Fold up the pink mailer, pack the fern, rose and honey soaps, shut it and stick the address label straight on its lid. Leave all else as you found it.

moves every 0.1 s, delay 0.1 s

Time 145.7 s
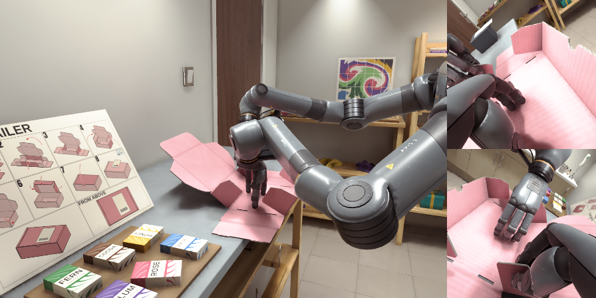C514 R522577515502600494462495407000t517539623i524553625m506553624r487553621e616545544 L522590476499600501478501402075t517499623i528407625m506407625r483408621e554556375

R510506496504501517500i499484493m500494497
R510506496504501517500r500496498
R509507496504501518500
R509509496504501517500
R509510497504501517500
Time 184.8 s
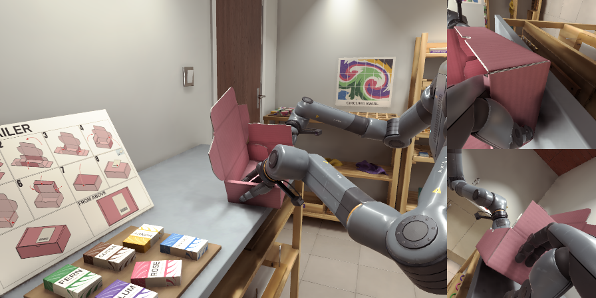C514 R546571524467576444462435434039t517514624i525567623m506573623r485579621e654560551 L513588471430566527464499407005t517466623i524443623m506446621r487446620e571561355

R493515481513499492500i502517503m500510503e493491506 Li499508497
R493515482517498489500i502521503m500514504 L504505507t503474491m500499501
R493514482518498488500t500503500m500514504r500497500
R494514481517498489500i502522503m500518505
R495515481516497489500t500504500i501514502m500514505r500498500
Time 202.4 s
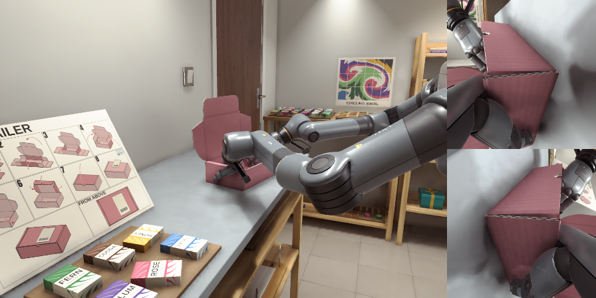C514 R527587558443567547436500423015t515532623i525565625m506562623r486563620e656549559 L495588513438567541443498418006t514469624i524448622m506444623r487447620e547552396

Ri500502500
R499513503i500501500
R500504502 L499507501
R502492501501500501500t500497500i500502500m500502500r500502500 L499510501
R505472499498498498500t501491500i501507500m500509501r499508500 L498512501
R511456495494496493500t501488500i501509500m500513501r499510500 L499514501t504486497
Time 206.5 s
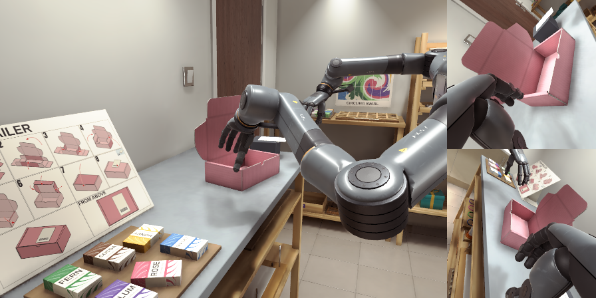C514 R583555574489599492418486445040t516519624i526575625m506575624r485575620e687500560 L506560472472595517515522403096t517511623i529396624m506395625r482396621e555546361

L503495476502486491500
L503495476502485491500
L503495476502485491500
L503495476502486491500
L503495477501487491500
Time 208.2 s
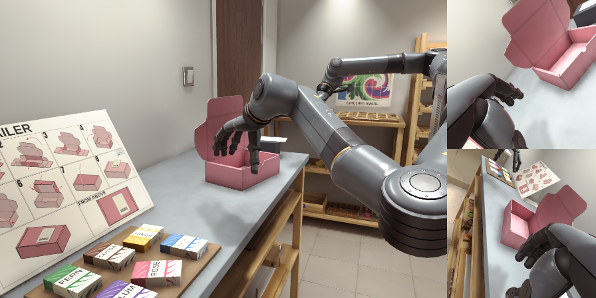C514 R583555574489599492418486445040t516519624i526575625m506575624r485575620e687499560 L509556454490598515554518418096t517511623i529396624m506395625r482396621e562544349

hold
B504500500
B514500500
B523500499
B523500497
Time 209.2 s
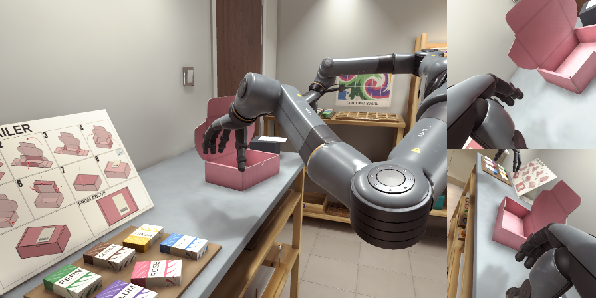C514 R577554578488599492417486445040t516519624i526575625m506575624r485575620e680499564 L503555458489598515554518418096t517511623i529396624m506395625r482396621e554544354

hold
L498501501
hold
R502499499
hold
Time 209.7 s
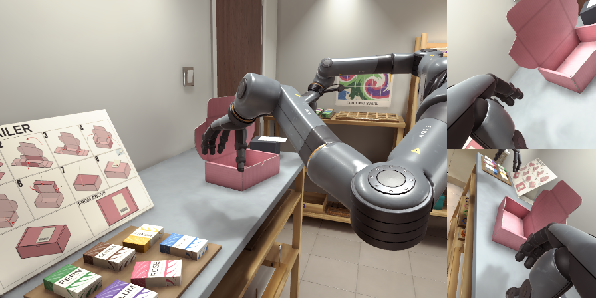C514 R576555578489599492418486445040t516519624i526575625m506575624r485575620e679499564 L502556458490598515554518418096t517511623i529396624m506395625r482396621e554544353

L497501498
L486503485499497499500
L475506469499494499500
L469507461499493499500
L468507459499492498500
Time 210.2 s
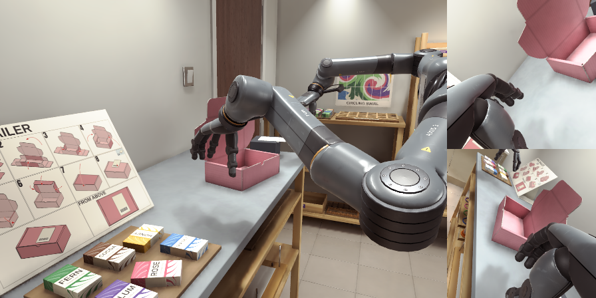C514 R575555578489599492418486445040t516519624i526575625m506575624r485575620e679499564 L490558444490599513561516423096t517511623i529396624m506395625r482396621e558543349

L467507460499492499500
L467507461498492499500
L467507461498492499500
L468507460498492499500
L468507460499492499500
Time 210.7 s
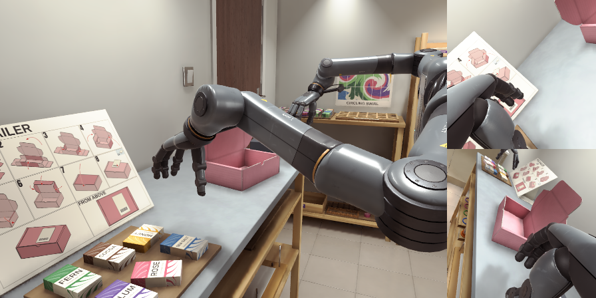C514 R575555578489599492418486445040t516519624i526575625m506575624r485575620e679499564 L474562425491599509572513431096t517511623i529396624m506395625r482396621e560540346

L468507461499492499500
L468507461498493499500
L467507461498493499500
L467506462498492499500
L467507461498492499500
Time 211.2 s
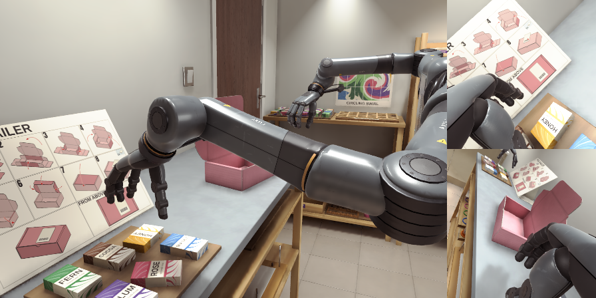C514 R575555578489599492418486445040t516519624i526575625m506575624r485575620e679499564 L453566401493600505582509444096t517511623i529396624m506395625r482396621e557538348

L468507461499492499500
L468507461499492499500
L468507461498492499500
L469507463498493499500
L480504477499495499500
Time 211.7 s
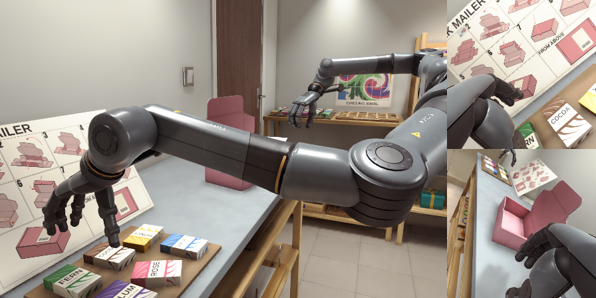C514 R575555578489599492418486445040t516519623i526575625m506575624r485575620e679499564 L437570381495600503589505455096t517511623i529396624m506395625r482396621e548536356

L493501493499498500500
hold
hold
hold
L501517499t500497501i500502501m500502500r500503500
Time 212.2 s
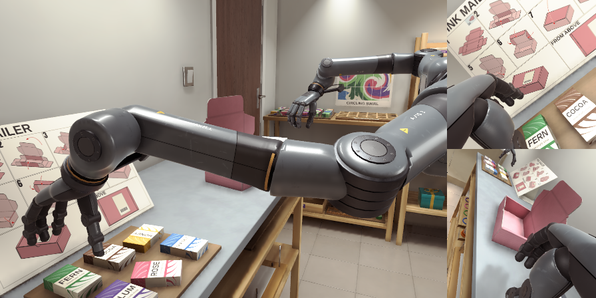C514 R575555578489599492418486445040t516519624i526575625m506575624r485575620e679499564 L436571379495600502590505456096t517511623i529396624m506395625r482396621e547535358

L501532499t500495501i500501500m500501500
L501533499t500491502i500503501m500502500
L500524500t500499500i500501500m500502500
L501520500t500503500
L501518501
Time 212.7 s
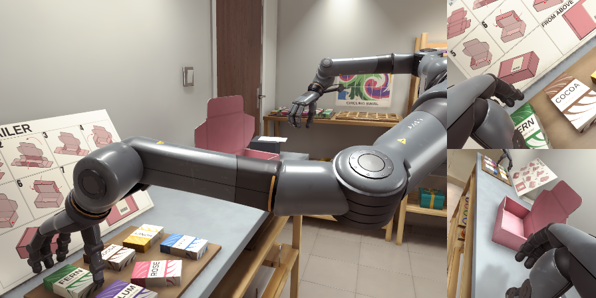C514 R575555578489599492418486445040t516519623i526575625m506575624r485575620e679499564 L436585379496600502590505456090t517506624i528401626m506398625r482398621e548541359

L500511500i500496499
hold
Li501495498
Lt500496500i500501499m500503500r500504500
Lt500494500i500504500m500505500r501506500
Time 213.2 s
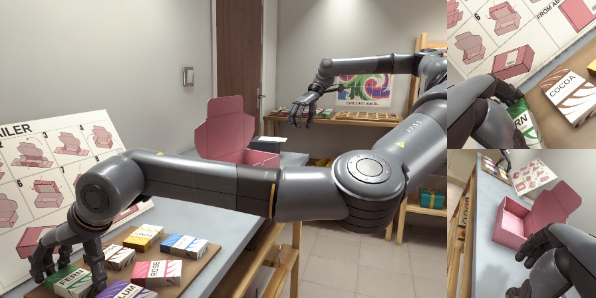C514 R575555578489599492418486445040t516519624i526575625m506575624r485575620e679499564 L436588379496600502590505456091t517507624i528400625m506399625r483399621e548542360

Li500499500m500505500r501506500
Lt499500500i500495499m500505500r501506500
Lm500505500r501506500
Lt500501500m500505500r500501500
Lm500505500
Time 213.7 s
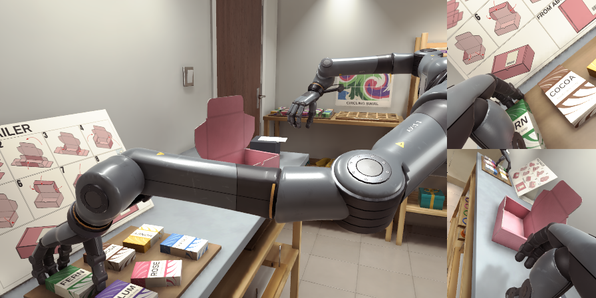C514 R575555578489599492418486445040t516519624i526575625m506575624r485575620e679499564 L436588379496600502590505456088t517507623i529397625m506407625r483406621e548542360

Lt500496501i500502501m500501500r500501501
Lt500490502i500505501m500501500
Lt500485502i499507502m500502500r500502500
Lt500484502i500506501m500504500
Lt500486502i500503501m500505500
Lm500506500r500504500
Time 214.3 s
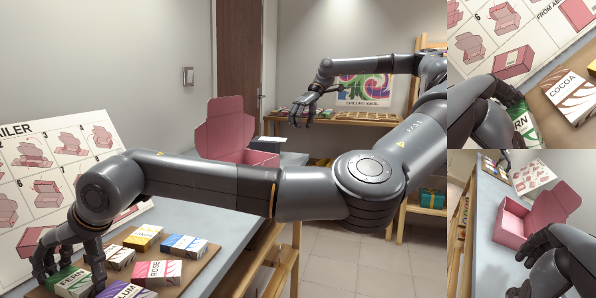C514 R575555578489599492418486445040t516519624i526575625m506575624r485575620e679499564 L436588379496600502590505456082t517503624i528404626m506406625r483405621e548542360

hold
hold
L500482500
L501464503
L508463516
L516474531500501500500e508495488
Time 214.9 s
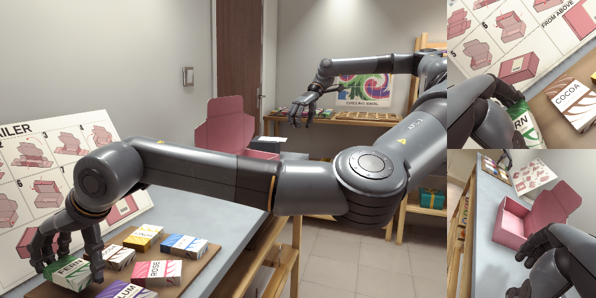C514 R575555578489599492418486445040t516519624i526575625m506575624r485575620e679499564 L436578380495600502590505456082t517503624i528403626m506406625r483405621e549539357

L519480539500502500500e507497490
L520483543500503500500t499488501
R500500500 L521484544500503500500
L521484545501502500500
L521489546501502500500
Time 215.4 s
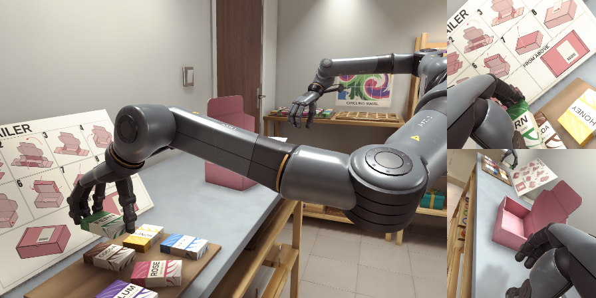C514 R575555578489599492418486445040t516519624i526575625m506575624r485575620e679499564 L449567405495600502588505452082t517503624i528403626m506406625r483406621e551539354

L522495547500503500500
L522498546500503499500
L522498546
L522498547500502500500
L522499547500503500500
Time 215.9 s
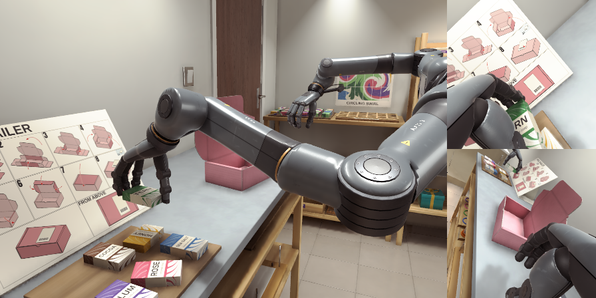C514 R575555578489599492418486445040t516519624i526575625m506575624r485575620e679499564 L460565428496600502586505449082t517503624i528403626m506406625r483406621e549542359

L522499547501503500500
L523499547501503500500
L523499547500503500500
L522499547500503500500
L522499546
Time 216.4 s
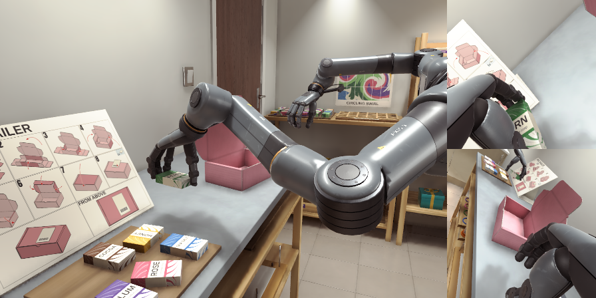C514 R575555578489599492418486445040t516519624i526575625m506575624r485575620e679499564 L474565457496600503583505444082t517503624i528403626m506406625r483406621e544547371

L522499546500502500500e490503526
L522498547500503500500e490502528
L522498547501503500500e491503531
L523499547501502500500t498488501i501502500r500505501e493503532
L523499546500502500500
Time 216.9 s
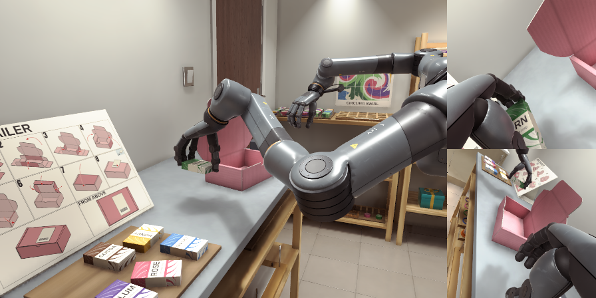C514 R575555578489599492418486445040t516519624i526575625m506575624r485575620e679499564 L485565480496600503581505441082t517503624i528403626m506406625r483406621e539548387

L523499546500502500500
L524500545500502500500
L526502544i501501501r500504500
L528503543
L529503543
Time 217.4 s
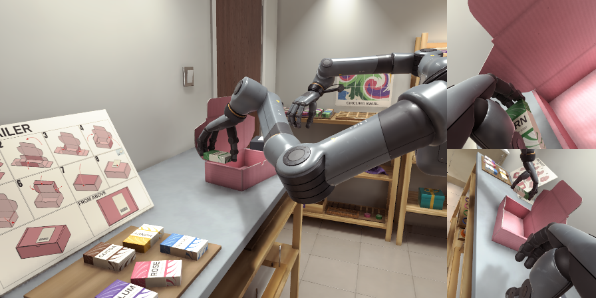C514 R575555578489599492418486445040t516519624i526575625m506575624r485575620e679499564 L499565506496600503579505439082t516503624i528403626m506406625r483405621e539549407

L529502542
L530503542e505495535
L530503542
L529502543
L527502539
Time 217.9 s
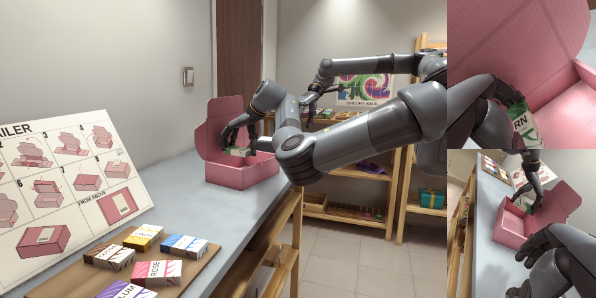C514 R575555578489599492418486445040t516519624i526575625m506575624r485575620e679499564 L515567529496600502579505439082t516503624i528403626m506406625r483405621e543546428

L517501524t500488502i501502500
L506500507
hold
hold
hold
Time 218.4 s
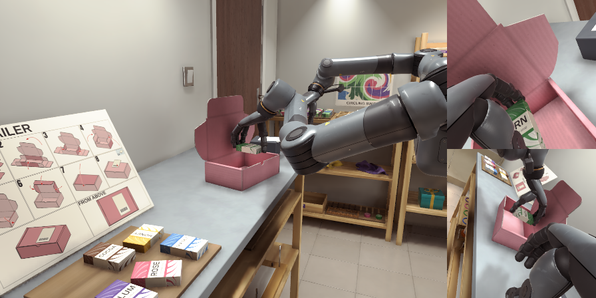C514 R575555578489599492418486445040t516519624i526575625m506575624r485575620e679499564 L521568538496600503579505439082t516503624i528404626m506406625r483405621e545546433

hold
L502518506e497495499
L504536510e500498501
L502540507e505507501
L501536502
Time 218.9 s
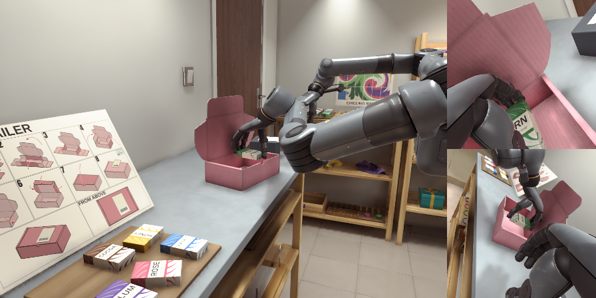C514 R575555578489599492418486445040t516519624i526575625m506575624r485575620e679499564 L522578540496600503579505439082t516503624i528404626m506406625r483405621e546546434

L501527500
L501518500
L500508500
hold
hold
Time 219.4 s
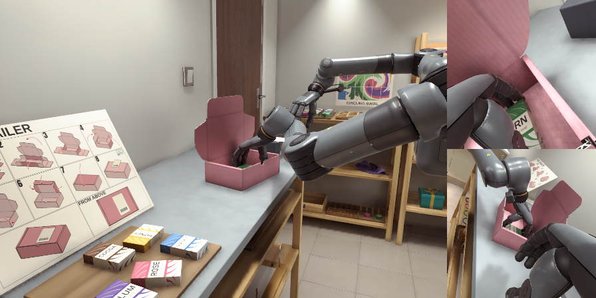C514 R575555578489599492418486445040t516519624i526575625m506575624r485575620e679499564 L523589541496600503579505439082t516503624i528404626m506406625r483405621e548549433

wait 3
L500499499
hold
Lt501489501i501500500
hold
hold
Lt499495501m500503500r500502500
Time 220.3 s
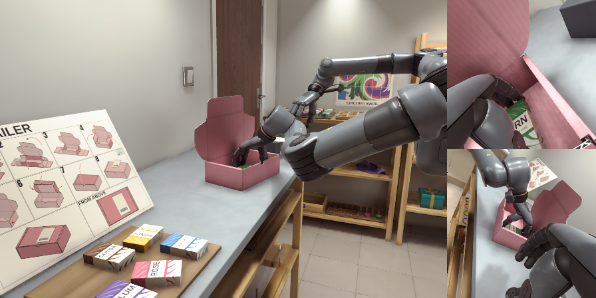C514 R575555578489599492418486445040t516519624i526575625m506575624r485575620e679499564 L523589541496600503579505439082t518503624i528403626m506406625r483405621e548549433

Lt499500500m500500501r500499500
Lt499501500i500499500m500499500
Lt499501500i500498500m500498500r500498500
Lt500502501i500498500m500498500r500498500
Lt500502500i500498500m500497500r500497500
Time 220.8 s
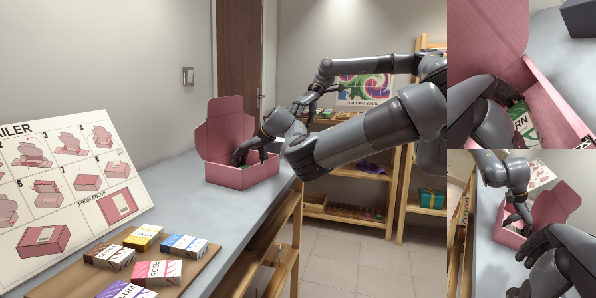C514 R575555578489599492418486445040t516519624i526575625m506575624r485575620e679499564 L523589541496600503579505439086t517505624i528401626m506404625r483404621e548549433

Lr500497500
Lt500502500m500495500r500495500
Li500498500
hold
Li500498499
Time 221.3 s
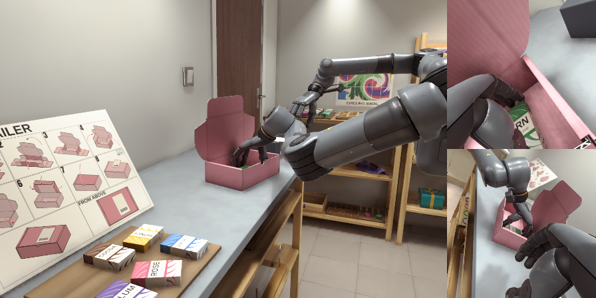C514 R575555578489599492418486445040t516519624i526575625m506575624r485575620e679499564 L523589541496600503579505439092t517508623i528400625m506398625r482398621e548549433

hold
L500492499t500501500i500498500
L500478499
L500467500
L500464500
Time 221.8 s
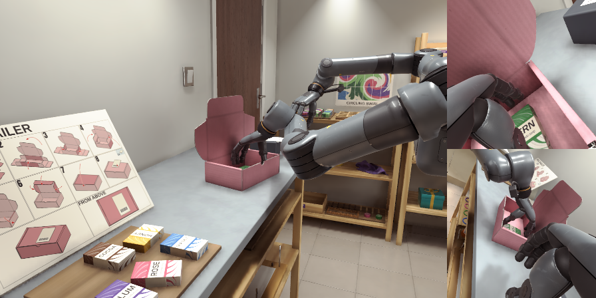C514 R575555578489599492418486445040t516519624i526575625m506575624r485575620e679499564 L523580541496600503579505439095t517509623i529398625m506398625r482398621e546547433

L495467493t500495501i499506500m500504500r501506500e490486497
L488471480t500489501i499511500m500510500r501512500
L479478468t500489500i499511499m500511499r501512500
L474489460i500503500m500510500r500505500
L472495458i500503500m500505500r500504500
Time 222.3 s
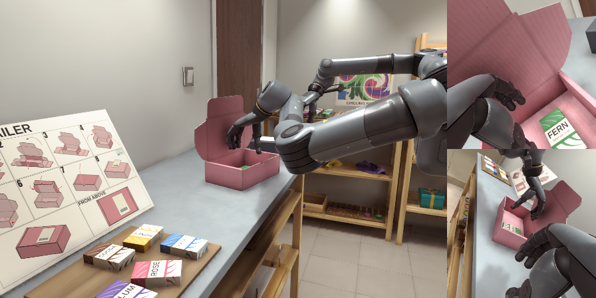C514 R575555578489599492418486445040t516519624i526575625m506575624r485575620e679499564 L514567528496600503579505439071t517497625i528410625m506409625r484410621e540544423

L471497458t500502499m500501500r500502500
L471497458t500500501i500506500m500502500e492500462
L472497458t500498500i500501500m500501500
L472497457t500496500i500501500
L473497457t500492500i500502500m500502500
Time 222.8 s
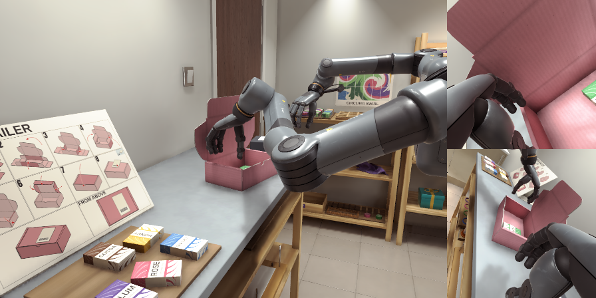C514 R575555578489599492418486445040t516519624i526575625m506575624r485575620e679499564 L498565505496600503579505439066t517495624i527413625m506412625r484411621e536545402

L477498455500503500500t500487500i500506500m500504500
L485499452500507500500t500502500i500499500m500500499
L490500449499510500500t500505499m500498500e508495451
L491501449499511500500e510491452
L491501449500510500500
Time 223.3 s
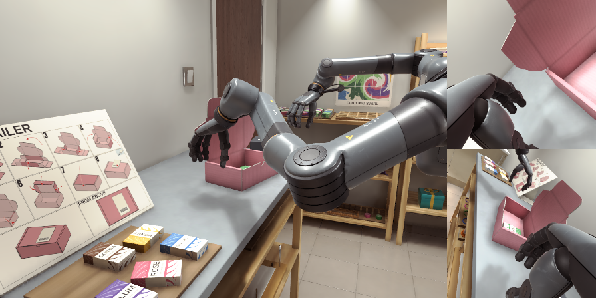C514 R575555578489599492418486445040t516519624i526575625m506575624r485575620e679499564 L489565478496600503570505428064t517494624i527413625m506412625r484411621e539543377

L491501450500510499500
L491501450500511499500
L490500450500511500500
L490500449500510500500
L491501449499510499500
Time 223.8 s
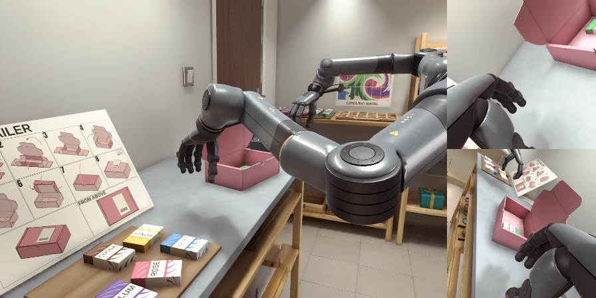C514 R575555578489599492418486445040t516519624i526575625m506575624r485575620e679499564 L484565450497600505554506416065t517494623i527413625m506412625r484411621e549536355

L491502450499511499500
L490501450500511500500
L491501450500510500500
L491501449499510500500
L491502449499511500500
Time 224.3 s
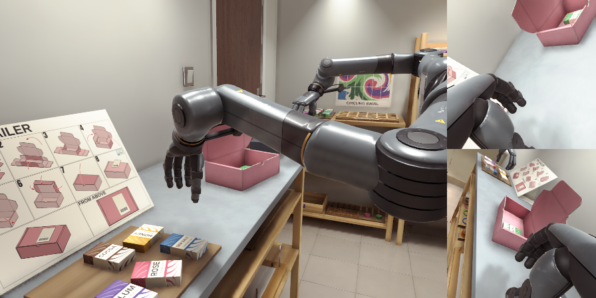C514 R575555578489599492418486445040t516519624i526575625m506575624r485575620e679499564 L479565422497600505536506407065t517494623i527413625m506412625r484411621e558530344

L491504450500511499500
L491506450500511499500
L491508450499511500500
L490508451499511500500
L491507451499510500500
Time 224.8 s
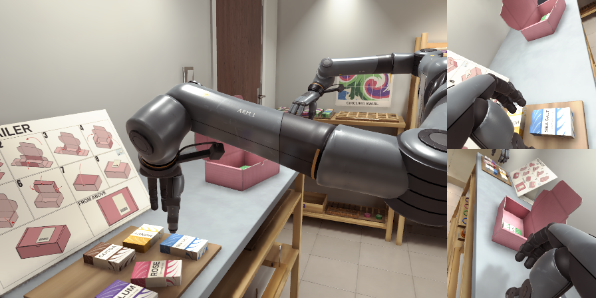C514 R575555578489599492418486445040t516519624i526575625m506575624r485575620e679499564 L473568394499600506515506401065t517494623i527413625m506412625r484411621e559531343

L493505462499508500500
L497503483
hold
hold
L500499500
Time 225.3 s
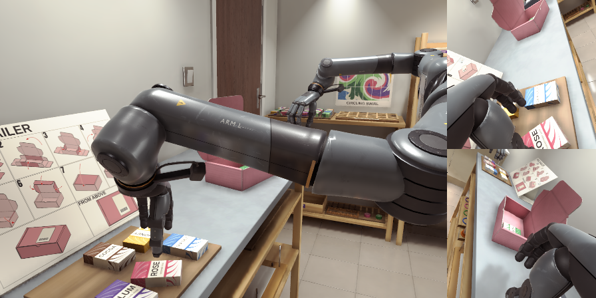C514 R575555578489599492418486445040t516519624i526575625m506575624r485575620e679499564 L472570384499600505508505400065t517494623i527413625m506412625r484411621e557531345

L500509499
L500525498500501500500
L500532498
L500527499e500507502
L500522499
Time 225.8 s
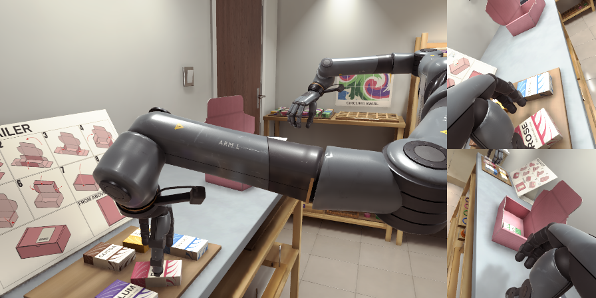C514 R575555578489599492418486445040t516519624i526575625m506575624r485575620e679499564 L471582383499600505507505400065t517494623i527413625m506412625r484411621e557535346

L501519500
L501514500
L500507500
hold
hold
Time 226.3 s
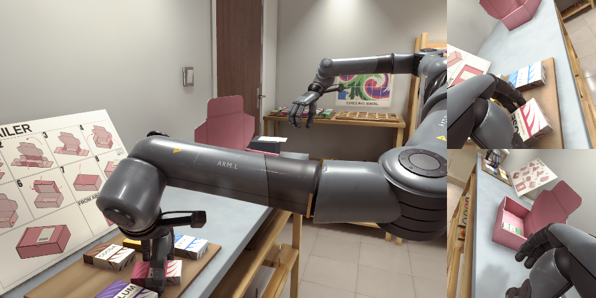C514 R575555578489599492418486445040t516519624i526575625m506575624r485575620e679499564 L472587383499600505507505400066t517495623i527413625m506412625r484411621e557537347

Lt500494500i500504500m500505500r500505500
hold
Lt500494500i500504500m500505500r500505500
Lt500495500i500505500m500505500r500505500
Lt500495500i500505500m500505500r500505500
Lt500495500i500505500m500505500r500505500
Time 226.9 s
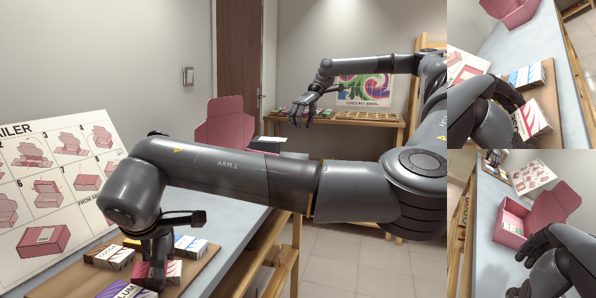C514 R575555578489599492418486445040t516519624i526575625m506575624r485575620e679499564 L472587383499600505507505400053t517488623i527419625m506419625r484419621e558537347

Lt500496500i500505500m500506500r500505500
Lt500501500i500505500m500501500r500505500
Lt500495500i500502500m500501499r500502500
Lt500489499i500503499m500502499
Lt501484498i500505499m500503499r500501500
hold
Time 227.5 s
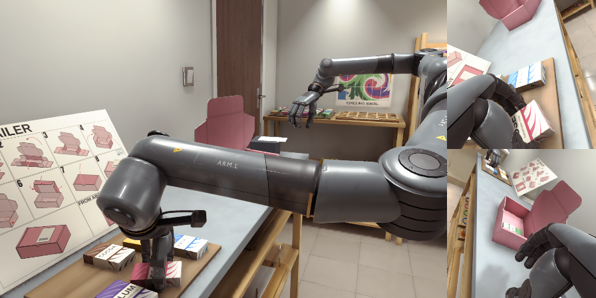C514 R575555578489599492418486445040t516519624i526575625m506575624r485575620e679499564 L472587383499600505507505400047t517487623i526423625m506422624r485423621e558537347

Lt501485498i499507499m500505499
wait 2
L500481500
L501464503
L503463518500496500500
L507474534500492500500
